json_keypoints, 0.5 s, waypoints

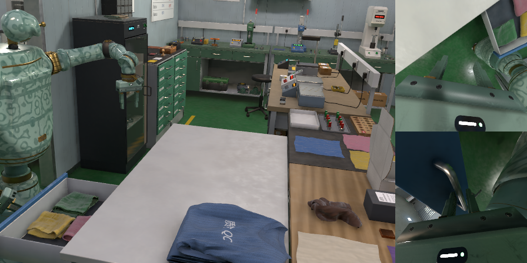R 152 -163 703, 70 42 -59, -65 0 -76, 23. L 450 258 1081, 1 0 -100, -71 -71 -1, 60. Base. Camera 1112 -1409 1599, -18 92 -34, 98 21 5
{"right": {"points": [68.4, -212.9, 773.3, 165.8, -163.0, 719.5, 138.0, -162.8, 686.6]}, "left": {"points": [448.7, 257.3, 1200.6, 421.5, 229.3, 1080.3, 478.3, 285.9, 1081.0]}, "base": [0.0, 0.0, 0.000]}

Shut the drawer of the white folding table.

{"right": {"points": [81.1, -212.4, 773.6, 171.0, -162.5, 711.0, 158.0, -162.4, 695.6]}, "left": {"points": [449.3, 256.8, 1200.6, 422.0, 228.8, 1080.3, 478.8, 285.5, 1080.9]}, "base": [0.1, -0.1, 0.000]}
